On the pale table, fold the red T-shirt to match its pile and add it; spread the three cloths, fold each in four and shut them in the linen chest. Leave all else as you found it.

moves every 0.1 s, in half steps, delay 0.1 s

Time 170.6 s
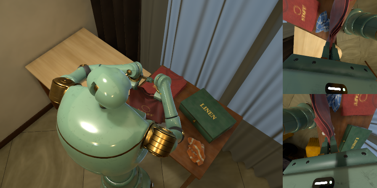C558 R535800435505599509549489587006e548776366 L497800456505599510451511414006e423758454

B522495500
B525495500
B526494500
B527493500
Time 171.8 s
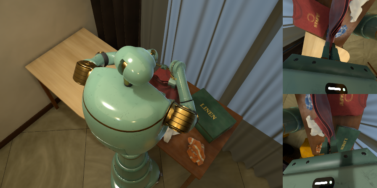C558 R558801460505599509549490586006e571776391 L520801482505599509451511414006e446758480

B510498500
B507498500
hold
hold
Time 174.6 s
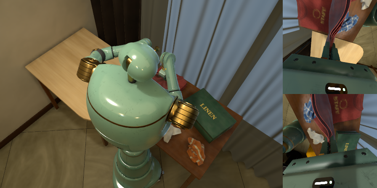C558 R545805478507600508564490576006e552774406 L511805507507599508436510424006e438757483

R492500506502502500500 L496500508
hold
hold
hold
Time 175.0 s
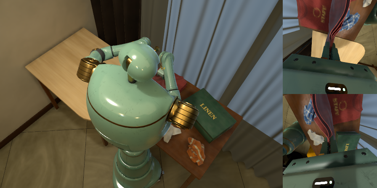C558 R544806479507599508564489576006e551774406 L511806508506599508435510424006e438756483

hold
hold
hold
hold
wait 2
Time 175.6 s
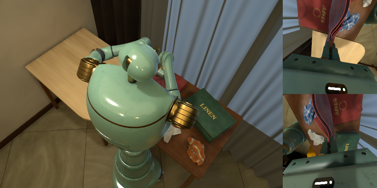C558 R544806479507599508564489576006e551774406 L511806508506599508436510424006e438757483

hold
R500500498 L498500500
R500506500 L498506500
R498514502500502498500e500500500 L498514502502502498500
R498524506e502500498 L500524506
R500530508502500498500e502502496 L500532508504500498500
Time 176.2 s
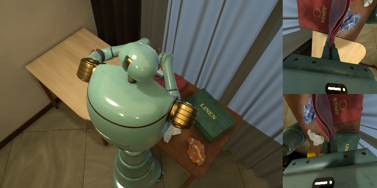C558 R544808480508599508565489575006e550774406 L510808508507599509435511425006e437757483

R502534508504500498500e502504496 L502534508504500496500
R506534508504500498500e504504496 L504534510504500496500
R508534510506500498500e498504494 L508532510504500496500
R511532512506500496500e498504494 L511532512506500496500
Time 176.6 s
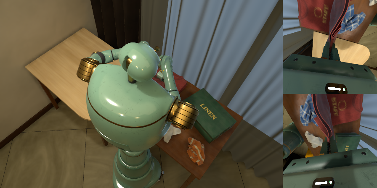C558 R545816482509599510564486575006e551774406 L511816511510599511435515425006e438760481

R511532514506500494500e496502496 L511532514508500494500
R513530513508500494500e500502498 L513530513508500494500
R513530515510500494500e500502496 L515528515508500494500
R515530517510500494500e502502498 L515530515508500494500
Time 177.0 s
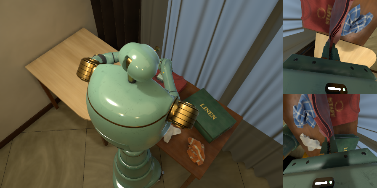C558 R547823485514598515564480574006e550774405 L514823514514598515436521426006e439763478

R515528517510500494500 L515528517510500494500
R517526517510500494500e502498502 L515528517510500492500
R517524519508500494500e502496504 L517526519510500492500
R519524521508500494500e498496506 L519524521510500494500
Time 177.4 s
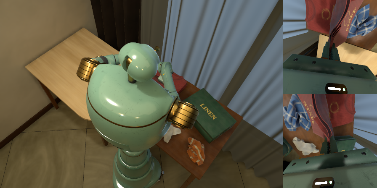C558 R551829489519596521562472573006e550774405 L517829518519596521437528427006e442765476

R519526521510500494500e500494508 L521524521508500494500
R519524521510500492500e502492508 L521522521508500492500
R517518517508500494500 L515516517508500494500
R511510512506500496500 L511510512506500496500
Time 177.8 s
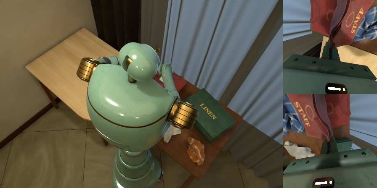C558 R555835494523594527561465571006e550772408 L522835523523593527439536429006e447766475

hold
R500500500 L500500502
hold
hold
hold
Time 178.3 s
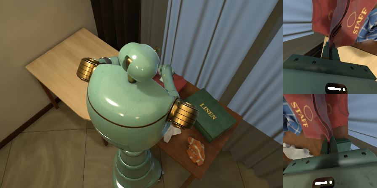C558 R556836495524593528560463571006e550772408 L523836524524593528439537430006e448766475

R500498500
L500498498
Re504510498 Le496512498
Re506518498 Le494516500
R502498498e506522498 L500498500e492518504
Re506522498 Le492516506
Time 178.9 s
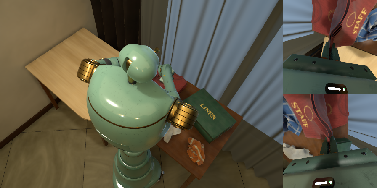C558 R556836495524593528560463571006e551775408 L523835524524593528440537430006e447769475

R500498500e506526498 Le490520506
Re508530500 Le490524506
Re510532500 Le490526508
Re510534502 Le490526508
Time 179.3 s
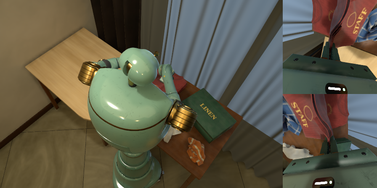C558 R556836495524593528560463571006e552780408 L523835524524593528439537430006e445772476

R502498500e512534501 L500498500e490528508
Re512536503 Le492530508
Re512536505 Le492532510
Re514536507 Le492532510
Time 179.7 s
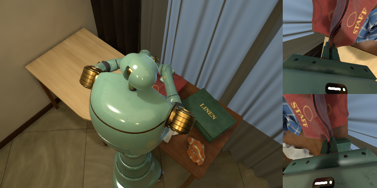C558 R556835495524593528560463571006e555790408 L523835524524593528440537430006e443780479

Re514536507 Le493532512
Re514536509 Le495532512
Re516534509 Le497532512
R500498500e517532511 Le497530512
